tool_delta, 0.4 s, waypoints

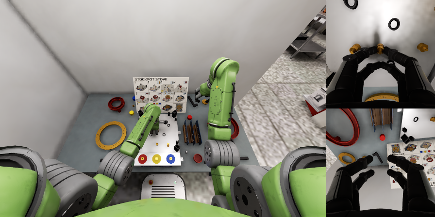R 230 503 423, 2 96 28, -100 0 7, 30, tips 18 -23 146, 18 23 147, -18 23 147, -18 -23 147. L -60 768 342, 0 100 0, -3 0 -100, 8, tips 19 11 146, 18 -14 146, -18 -3 143, -18 6 143. Base. Head 0 55. Camera 823, 0 82 57, 100 0 0

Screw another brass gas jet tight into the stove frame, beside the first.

R500500500500500500501t500500501i500500500m500500500r500500500 L507485500500500603492t499473483i500541473m500530478r500469479 B500500500
